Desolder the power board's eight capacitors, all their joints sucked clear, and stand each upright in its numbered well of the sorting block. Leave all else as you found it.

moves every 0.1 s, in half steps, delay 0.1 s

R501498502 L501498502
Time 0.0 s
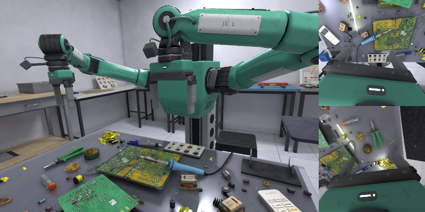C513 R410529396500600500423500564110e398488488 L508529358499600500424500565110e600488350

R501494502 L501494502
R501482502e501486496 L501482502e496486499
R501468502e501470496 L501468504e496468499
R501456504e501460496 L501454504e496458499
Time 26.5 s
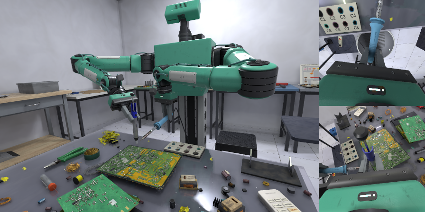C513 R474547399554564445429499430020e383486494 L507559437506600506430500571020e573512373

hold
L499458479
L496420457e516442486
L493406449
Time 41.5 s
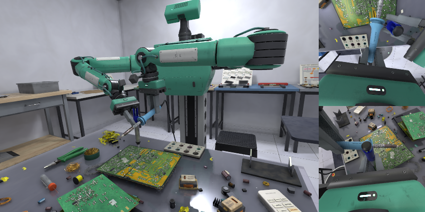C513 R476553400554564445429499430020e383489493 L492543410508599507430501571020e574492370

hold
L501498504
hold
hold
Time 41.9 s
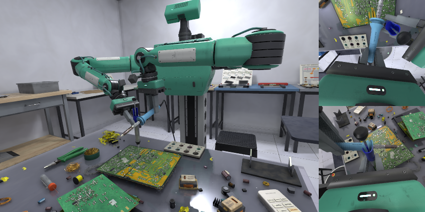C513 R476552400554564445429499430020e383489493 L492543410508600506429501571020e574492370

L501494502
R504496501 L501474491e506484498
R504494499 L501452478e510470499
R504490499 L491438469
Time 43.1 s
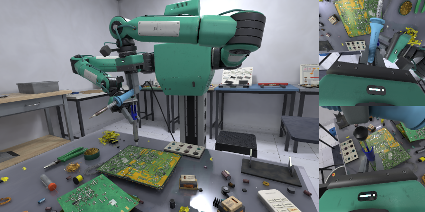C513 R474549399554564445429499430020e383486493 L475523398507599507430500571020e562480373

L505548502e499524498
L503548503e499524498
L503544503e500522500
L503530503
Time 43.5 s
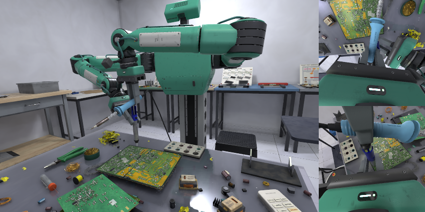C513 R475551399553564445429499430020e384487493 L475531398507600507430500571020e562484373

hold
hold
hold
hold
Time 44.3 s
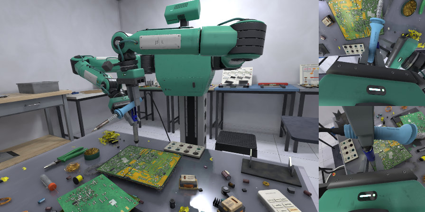C513 R475551399553565446429500430020e383487493 L475531398506600507430500571020e563484373

hold
hold
hold
hold
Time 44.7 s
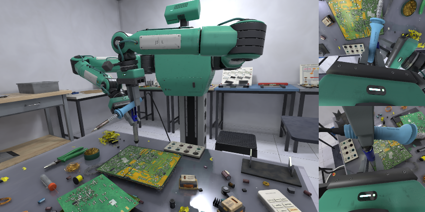C513 R475551399553565446429500430020e384487493 L475531398506600507430500571020e563484373

hold
L505498502
L507484502
L515480499
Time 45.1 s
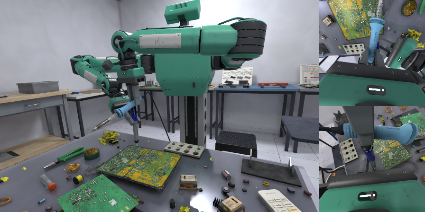C513 R475550399554564445429499430020e383487493 L476530398507600507430500571020e563483373

L524478496
L538480493
R504500501 L547488496
R506498500 L555500513
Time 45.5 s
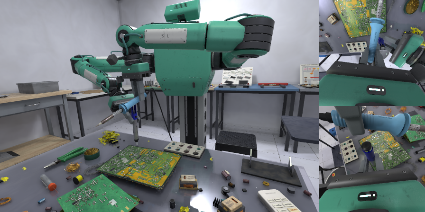C513 R475549399554564445429499430020e383487493 L483527397507600507430500571020e569482371

L559510530
R505498502 L559516543
R504500501 L557524548e533514493
R506500500 L554536551e533518493
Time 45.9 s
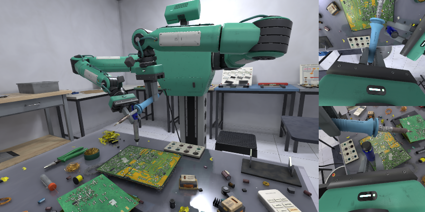C513 R475549398554564445429499430020e384486493 L495531405507600506430500571020e578485369

R506500500 L548548553e525528493
L543558557e518532496
R504498499 L539562558e510534499
L534564560
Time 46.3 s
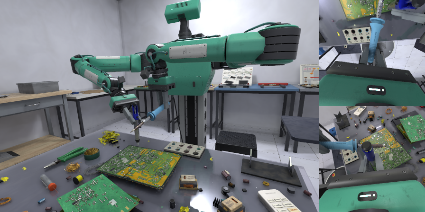C513 R476550398554564445429499430020e384487492 L504543417507600507430500571020e582491369

R506498500 L529564560
L519558555
L509548545
L502540537
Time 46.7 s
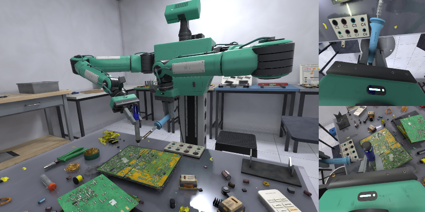C513 R476550398554564445429499430020e384487492 L508557428507600507430500571020e579500370

R503500501 L498530526
L495520516
L494514508
L497506503
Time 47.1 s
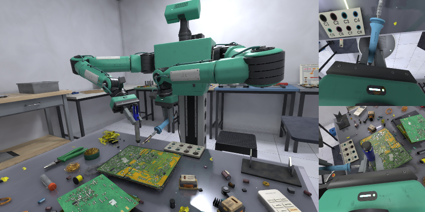C513 R476550398554564445429499430020e384487491 L507562432507599507430500571020e575504371

hold
hold
hold
hold
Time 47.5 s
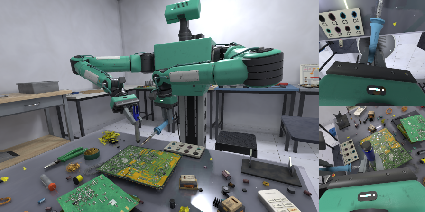C513 R476550398554564445429499430020e384487491 L507562432507599507430500571020e575504371

L500502500
L500506500
L503508501
L503506503
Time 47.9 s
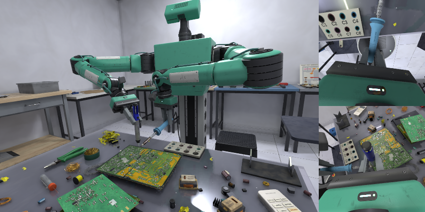C513 R476550398554564445429499430020e384487491 L507564432507599507430500571020e575505371

hold
hold
hold
hold
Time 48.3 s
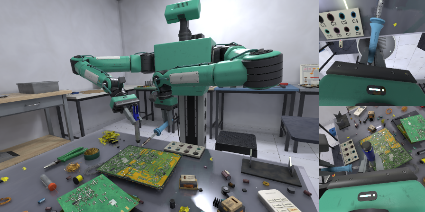C513 R476550398554564445429499430020e384487491 L507564432507600506430500571020e575505371

L503498501502500499500
hold
hold
hold
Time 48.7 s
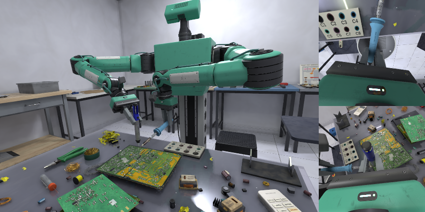C513 R476550398554564445429499430020e384487491 L507564432507600507430500571020e575505371

hold
hold
hold
hold
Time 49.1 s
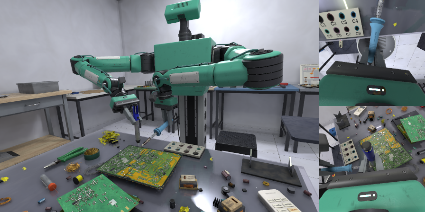C513 R476550398554564445429499430020e384487491 L507564432507600507430500571020e575505371

hold
hold
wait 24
L504496499
L513476483
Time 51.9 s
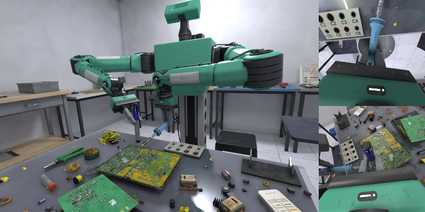C513 R476550398554564445429499430020e384487491 L507564432507600507430500571020e575505371

L520456466
R508504506 L511446452
R511510509 L492444441
R508510506 L474446437
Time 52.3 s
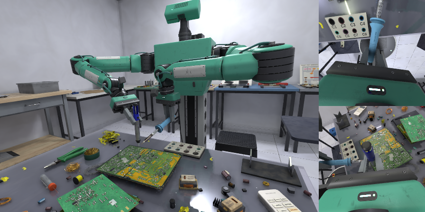C513 R477551399553564445429499430020e384489491 L509555424507599507430500571020e583498369

R503508503 L464446438
L459452449
R503500503 L458462457e481470500
R503500503e500496494 L465476472e478480503
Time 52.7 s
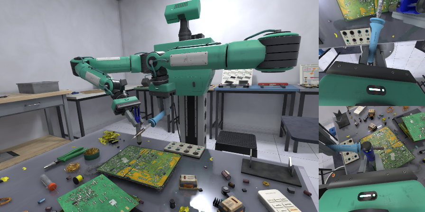C513 R478552399554564445429499430020e384490491 L500544411507599508430500571020e580491369

L472490486
L479498501
L489502510
L494498508
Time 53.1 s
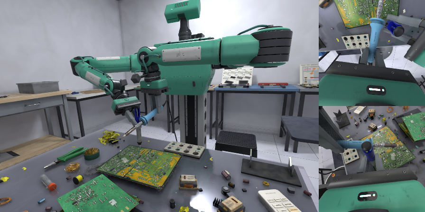C513 R478552399554564445429499430020e384489491 L494543409507599507430500571020e576490369

hold
hold
hold
hold
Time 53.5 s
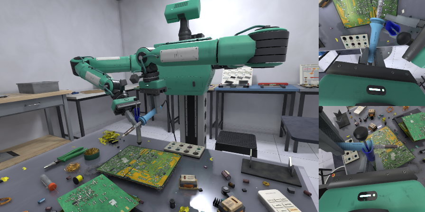C513 R477552399554564445429499430020e384489491 L494543409508599507429501571020e576490369

R504496499 L501474491
R504492499 L501450478
R504488499 L491438469
R502486499 L479432463
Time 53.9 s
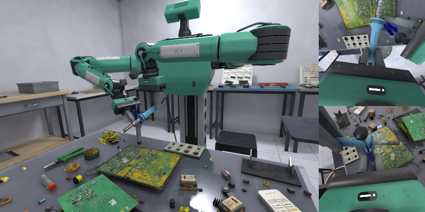C513 R477552399554564445429499430020e384488491 L494536406507599507430500571020e576486369

R497486497 L462426458
R496488495 L451426456
R499492496 L444446473
L445474494
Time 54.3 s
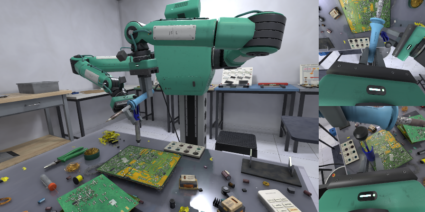C513 R477549398554564445429499430020e384487491 L484521397507599508430500571020e568479371

L463506504
L487532505e489510504
L501546502e499522498
R504494501 L504546501e505526496
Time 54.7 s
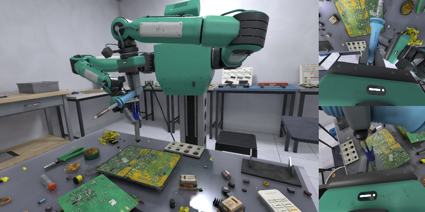C513 R476550398553564445429499430020e384487491 L477524397507599507430500571020e564481373

L505546502e499526498
L503546503
L503530503
hold
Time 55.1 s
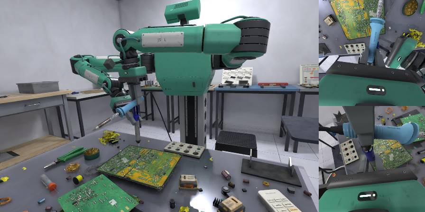C513 R476551398553565446429500430020e384487491 L477531397506600507430499571020e564484372

hold
hold
R503486501
hold
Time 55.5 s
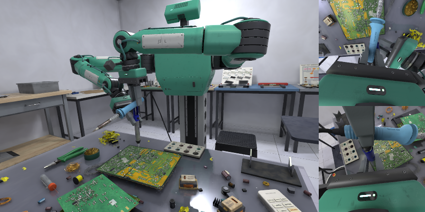C513 R477550398553565446429500430020e384487491 L477531397506600507430499571020e565484372

hold
hold
hold
hold
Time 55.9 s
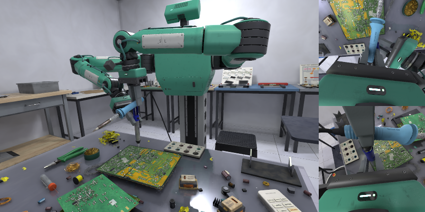C513 R476550398553565445429500430020e384487491 L477531397506600507430499571020e565484372

hold
hold
hold
hold
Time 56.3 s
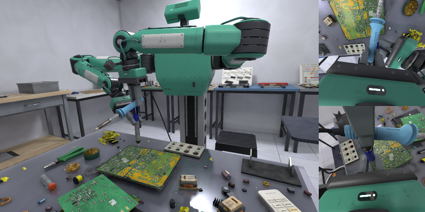C513 R477550398553565445429500430020e384487491 L477531397506600507430499571020e565484372

hold
L505500502
L508484499
L518480498
